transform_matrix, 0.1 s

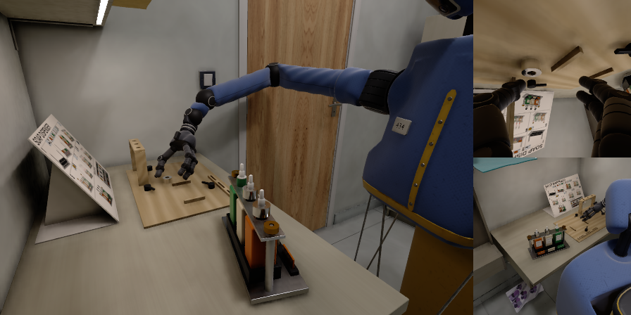R 816 -342 57, 35 67 -66, -79 59 18, 98, tips 0 -61 177, 15 60 178, -15 60 178. Base. Camera 733 552 401, -17 -93 -31, -98 18 0
matrix: -0.510 -0.785 0.351 0.816 -0.453 0.592 0.667 -0.342 -0.732 0.181 -0.657 0.057; gripper: 0.098; thumb: 0.000 -0.061 0.177; index: 0.015 0.060 0.178; middle: -0.015 0.060 0.178
base: 0.000 0.000 0.000

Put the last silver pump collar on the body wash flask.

matrix: -0.510 -0.785 0.350 0.816 -0.453 0.592 0.667 -0.342 -0.731 0.182 -0.658 0.059; thumb: 0.000 -0.062 0.177
